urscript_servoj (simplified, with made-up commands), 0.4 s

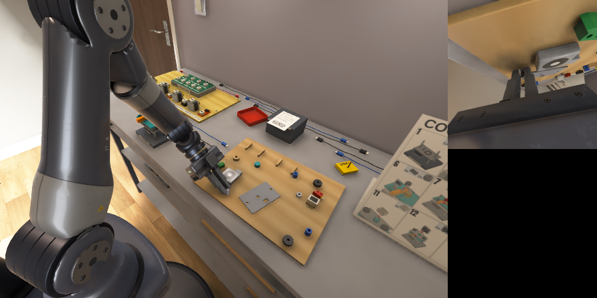R joints -14 39 109 -54 62 -36, 406 -77 25, -1 -74 -67, 100 -1 0, 10. Torso joints 438. Base. Camera 99 -297 522, 60 44 -67, 59 -81 0
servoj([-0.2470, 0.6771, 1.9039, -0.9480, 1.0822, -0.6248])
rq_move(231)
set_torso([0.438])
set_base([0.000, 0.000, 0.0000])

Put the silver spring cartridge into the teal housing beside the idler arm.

servoj([-0.2398, 0.6464, 1.9053, -0.9228, 1.0778, -0.6638])
rq_move(255)
set_base([0.000, 0.000, 0.0001])
